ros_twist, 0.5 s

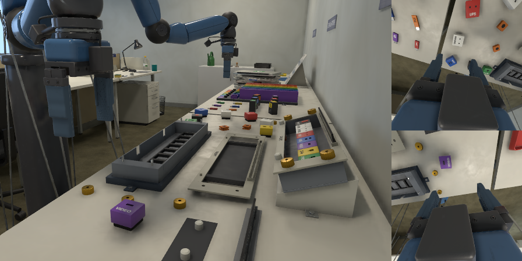R 368 -408 1001, 0 0 -100, 0 -100 0, 94. L 417 524 999, 0 0 -100, 19 -98 0, 66. Base. Camera 664 -804 1118, -27 92 -27, 96 28 2

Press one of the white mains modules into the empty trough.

right_twist: {linear: {x: 0.000, y: 0.000, z: -0.026}, angular: {x: 0.00, y: 0.00, z: 0.00}}
right_gripper: {position: 0.094}
left_twist: {linear: {x: 0.000, y: 0.001, z: -0.028}, angular: {x: 0.00, y: 0.00, z: 0.00}}
left_gripper: {position: 0.066}
cmd_vel: {linear: {x: 0.000, y: 0.000}, angular: {z: 0.000}}
